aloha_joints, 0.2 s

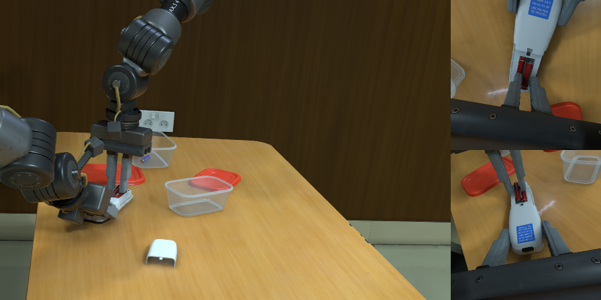R joints 27 34 -76 83 -29 10 -161, 361 -64 18, 0 84 -54, 100 0 0, 53. L joints 65 2 -119 91 -59 -25 -92, 356 37 33, 0 -2 -100, -100 0 0, 16. Torso joints 837. Camera 825 -1073 474, -22 94 -28, 96 26 11
[1.131, 0.032, -2.076, 1.583, -1.036, -0.441, -1.604, 0.14, 0.476, 0.588, -1.323, 1.443, -0.508, 0.174, -2.812, 0.48, 0.837]

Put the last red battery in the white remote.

[1.139, 0.059, -2.070, 1.624, -1.017, -0.457, -1.608, 0.22, 0.476, 0.587, -1.324, 1.443, -0.508, 0.173, -2.812, 0.39, 0.837]
